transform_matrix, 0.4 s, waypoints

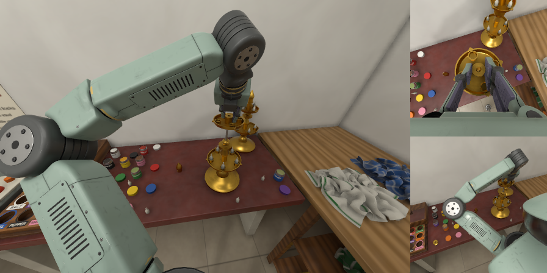R 599 -259 362, 50 -32 -80, -53 -84 0, 26. Base. Camera 238 -32 566, 76 -29 -58, -36 -93 0
matrix: 0.678 -0.535 0.504 0.599 -0.431 -0.845 -0.317 -0.259 0.595 -0.002 -0.803 0.362; gripper: 0.026
base: 0.000 0.000 0.000

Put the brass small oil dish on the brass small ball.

matrix: 0.666 -0.549 0.505 0.612 -0.441 -0.836 -0.328 -0.265 0.602 -0.004 -0.799 0.358; gripper: 0.014
